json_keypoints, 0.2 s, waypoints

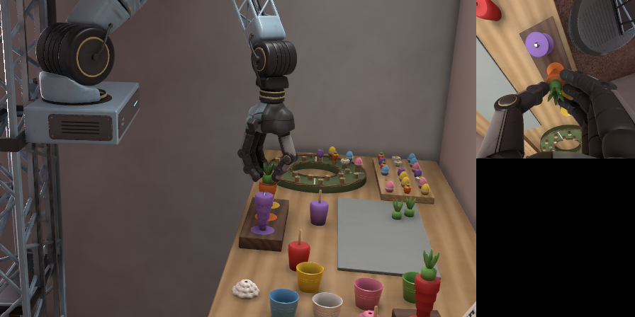R 520 -1 150, 0 0 -100, -83 56 0, 25, tips 0 -24 176, 30 16 176, 0 24 179, -30 17 176. Base. Camera 415 -1494 636, 2 96 -29, 100 -1 3
{"arm": {"points": [520.0, -1.1, 269.8, 538.3, -13.4, 149.7, 501.4, 11.8, 149.8], "thumb": [0.0, -24.1, 175.8], "index": [30.3, 15.9, 176.0], "middle": [0.0, 23.9, 178.6], "ring": [-30.3, 16.6, 176.0]}, "base": [0.0, 0.0, 0.000]}

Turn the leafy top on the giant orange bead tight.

{"arm": {"points": [519.3, -1.2, 276.7, 545.2, -6.6, 156.6, 492.7, 4.7, 156.7], "thumb": [0.0, -29.5, 175.3], "index": [30.3, 23.9, 176.6], "middle": [0.0, 29.5, 178.0], "ring": [-30.3, 24.1, 176.5]}}
